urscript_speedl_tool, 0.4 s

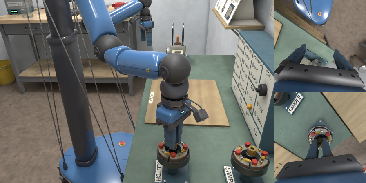R 79 461 537, 0 100 0, -67 0 -74, 18. L 31 438 1408, 0 100 0, -30 0 95, 94. Base. Camera 593, -2 48 88, 100 5 0

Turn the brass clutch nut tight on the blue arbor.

speedl(in_tool([0.001, 0.001, 0.000, 0.00, 0.00, -0.01]), a=5) # right
rq_move(165) # right
speedl(in_tool([0.000, 0.000, 0.000, 0.00, 0.00, 0.00]), a=5) # left
rq_move(0) # left
set_base([0.000, 0.000, 0.000])
